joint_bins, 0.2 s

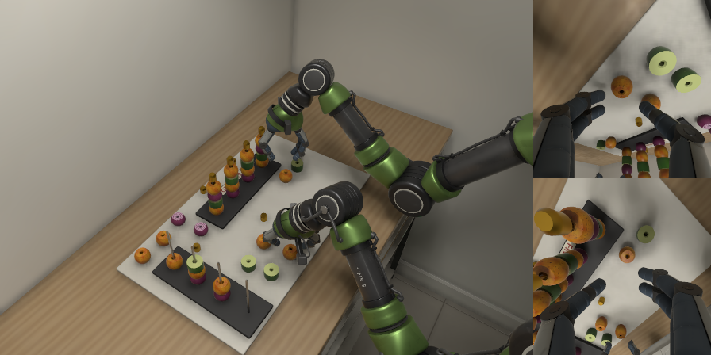R joints 10 28 103 28 -99 147, 626 -269 124, 0 1 -100, -82 -57 0, 44, tips 0 -31 145, 12 30 147, -12 30 147. L joints -37 12 114 -29 -91 -116, 513 -57 72, 17 -29 -94, 87 50 0, 46, tips 0 32 146, 12 -31 147, -12 -31 147. Torso joints 588. Base. Camera 300 519 900, 30 -63 -71, -90 -43 0

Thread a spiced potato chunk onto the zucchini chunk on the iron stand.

144 124 122 129 134 119 90 128 128 128 128 128 128 128 128 128 128 128 128 128 128 128 93 128 128 128 128 128 128 128 128 128 128 128 128 128
